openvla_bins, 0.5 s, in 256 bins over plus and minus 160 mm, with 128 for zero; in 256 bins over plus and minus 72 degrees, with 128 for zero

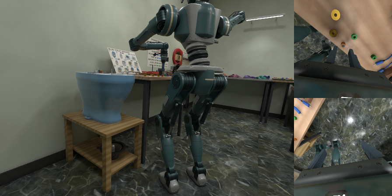R 495 -417 1414, -5 98 18, 94 -1 33, 110. L 147 -258 1361, -4 98 18, 12 -17 98, 35. Base. Camera 846, 5 -98 -18

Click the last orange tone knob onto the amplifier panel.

128 128 128 128 128 128 255 126 157 134 129 128 128 64 128 128 128
